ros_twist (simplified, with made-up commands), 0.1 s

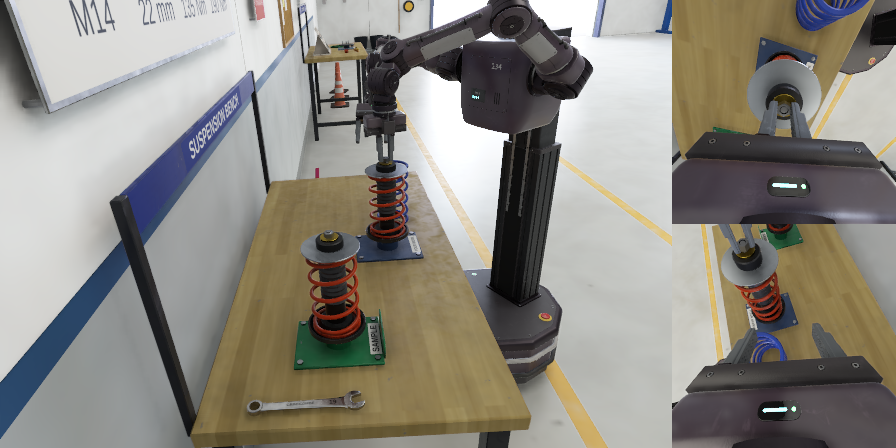R 472 -160 299, 47 52 -71, 74 -67 0, 80. L 544 16 302, 0 0 -100, -94 33 0, 18. Base. Camera 1258 1022 730, -42 -78 -46, -86 50 -7

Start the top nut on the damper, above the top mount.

right_twist: {linear: {x: 0.000, y: 0.000, z: 0.000}, angular: {x: 0.00, y: 0.00, z: 0.00}}
right_gripper: {position: 0.080}
left_twist: {linear: {x: -0.006, y: -0.005, z: -0.001}, angular: {x: -0.02, y: 0.05, z: -2.03}}
left_gripper: {position: 0.000}
cmd_vel: {linear: {x: 0.000, y: 0.000}, angular: {z: 0.00}}
